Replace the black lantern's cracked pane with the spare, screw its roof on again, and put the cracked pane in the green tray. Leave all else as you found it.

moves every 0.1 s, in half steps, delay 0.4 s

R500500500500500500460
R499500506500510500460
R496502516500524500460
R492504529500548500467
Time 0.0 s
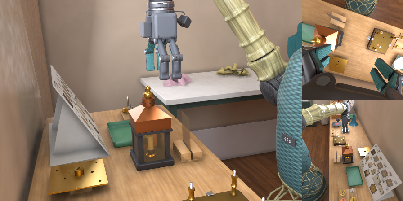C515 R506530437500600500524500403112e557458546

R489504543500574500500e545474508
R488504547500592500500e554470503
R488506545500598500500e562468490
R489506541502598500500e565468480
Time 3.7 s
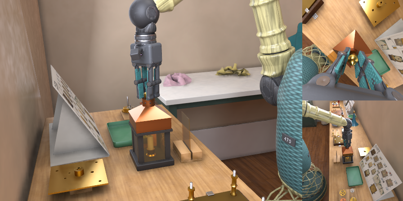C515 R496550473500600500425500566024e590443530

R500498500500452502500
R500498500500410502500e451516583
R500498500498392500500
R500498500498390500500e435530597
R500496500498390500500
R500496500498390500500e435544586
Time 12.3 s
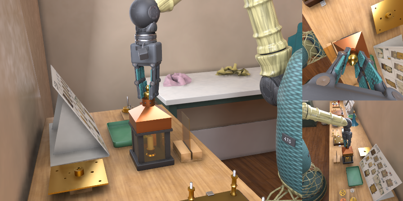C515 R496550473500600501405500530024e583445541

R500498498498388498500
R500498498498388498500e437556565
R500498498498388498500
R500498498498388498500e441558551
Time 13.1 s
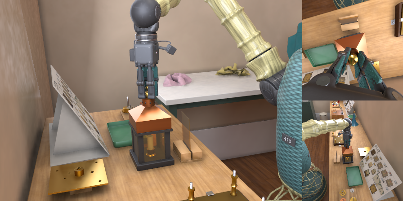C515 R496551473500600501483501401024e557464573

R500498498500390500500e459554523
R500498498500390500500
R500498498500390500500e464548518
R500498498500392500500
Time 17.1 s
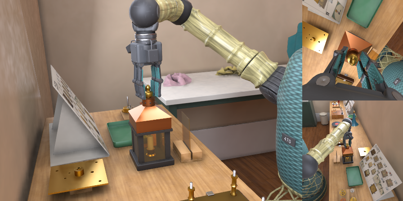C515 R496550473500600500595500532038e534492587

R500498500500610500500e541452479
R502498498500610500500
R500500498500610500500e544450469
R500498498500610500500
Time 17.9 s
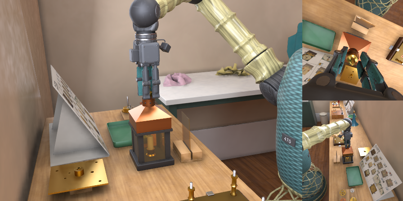C515 R496550473500600500521500402038e551470578

R500500500500612500500e558452437
R500500500500610500500
R500500500500608500500e562460423
R500498498502608500500e561466419
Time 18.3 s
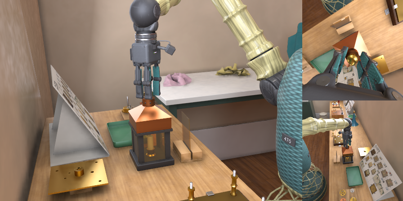C515 R496550473500600500440500420038e562459568

R500498498502610500500
R500500500500610500500e562474407
R502500498500580500500
R500500500500534500500
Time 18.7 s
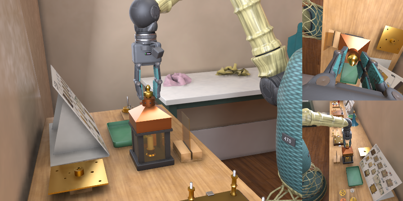C515 R496550473500600500400500493038e576448552

R498500502500508500500
hold
hold
hold
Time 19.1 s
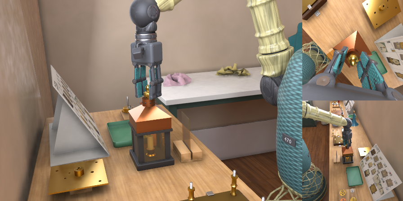C515 R496550473500600500423500563038e588443534

R500500500500498500462
hold
hold
hold
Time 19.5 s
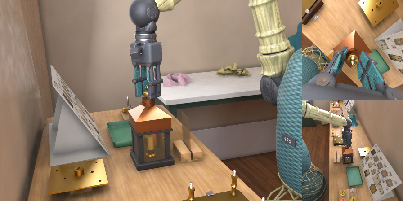C515 R496550473500600500425500566038e588443533

R502500498500490500500
R502500498500448500500e472508549
R502498498500408500500e447518584
R502498498498392500500
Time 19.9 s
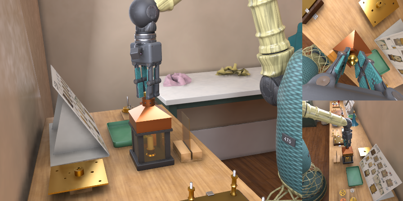C515 R496550473500600500425500566025e588443533

R502498498498388500500e434536594
R502498498498388500500
R500498498498388500500e433546584
R500498498498388498500
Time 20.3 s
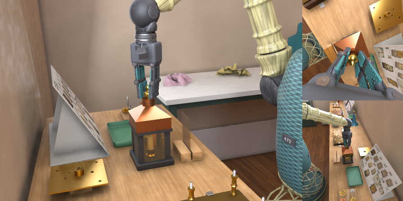C515 R496550473500600501406499534024e583445542

R500498498498390498500e435554570
R500498498498390500500
R500498498498390500500e441558555
R500498498500390500500
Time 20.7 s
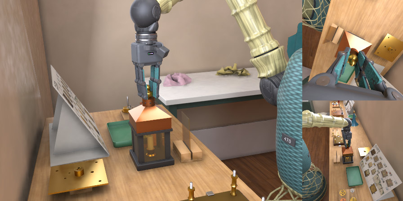C515 R496550473499600501413500451024e569453561

R500498498500390500500e446558542
R500498498500390500500
R500498498500390500500e452554530
R500498498500388500500
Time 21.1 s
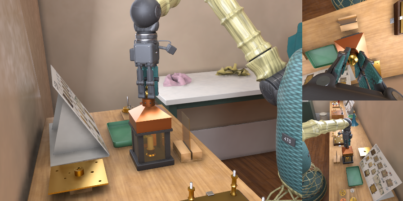C515 R496550473499600501479500402024e556465574

R500498498500388500500e459552523
R500498498500390500500
R500498498500390500500e464548516
R501498496500392500500
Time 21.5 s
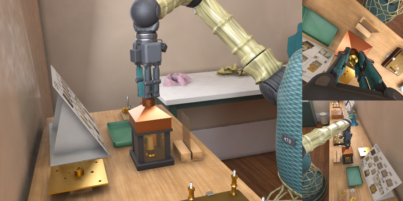C515 R496550473500600500551501414024e545477582

R501498496500394500500e468544510
R500498498500394500500
R500498498500394500500e473542509
R502498498500394500500
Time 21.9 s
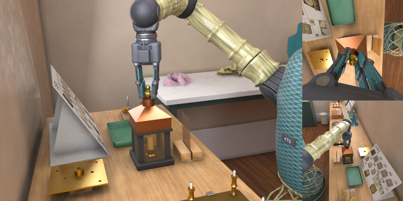C515 R496550473500600500600500492024e537487586

R502498498500394500500e475538505
R502498498500396500500
R502498498500394500500e475540503
R502498498500396500500
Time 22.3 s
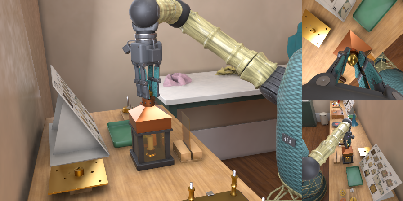C515 R496550473500600500574500567024e530497588

R502498498500394500500e480536501
R502498500500394500500
R502500500500394500500e482534500
R502500500500420500500
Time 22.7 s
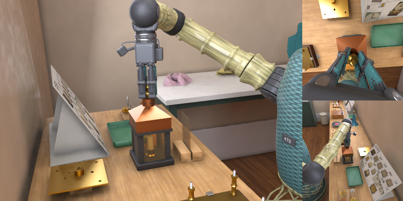C515 R496550473500600500512500599024e525505589

R502500500500464500500
hold
R502500500500498500500
R502500500500500500500
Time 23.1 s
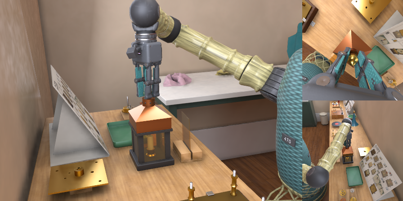C515 R496550473500600500429500570024e521512589

hold
R502500500500502500513
hold
hold
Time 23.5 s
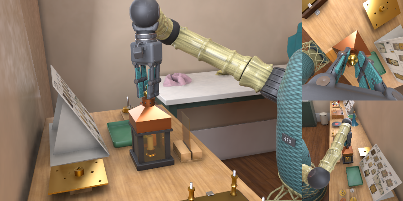C515 R496550473500600500418500557024e520514589

hold
R500500500500524500500
R500500500500568500500e510482501
R500498498500596500500
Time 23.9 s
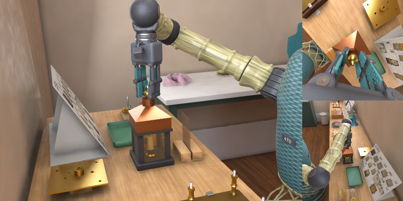C515 R496550473500600500418500557030e520514589

R500498498500604500500e516470500
R502498498500606500500
R502500500498604500500e520466501
R500498500498604500500
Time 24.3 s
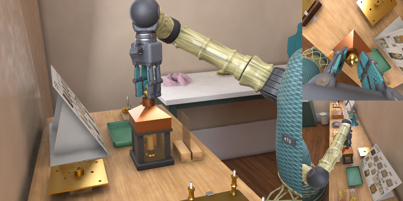C515 R496550473500600500435500576037e521512589

R500498500500606500500e523464497
R500498498500606500500
R500498498500604498500e523464495
R502498498500604500500
